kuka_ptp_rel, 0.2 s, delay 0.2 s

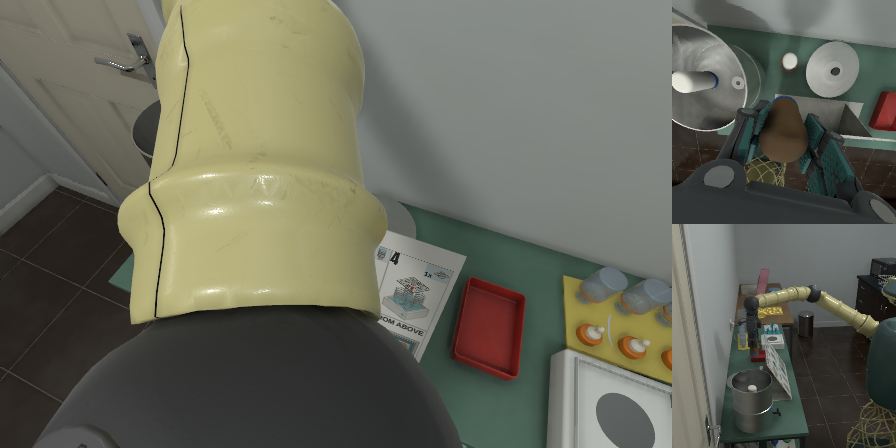R joints 120 16 71 67 -60 -93 -130, 871 -11 405, 0 0 -100, -6 -100 0, 46. Torso joints 583. Camera 537 -348 715, 49 28 -83, 49 -87 0

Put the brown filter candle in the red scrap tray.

PTP_REL {A1 1.30, A2 3.48, A3 -2.48, A4 1.69, A5 0.40, A6 0.80, A7 8.80}
GRIP(36.9)
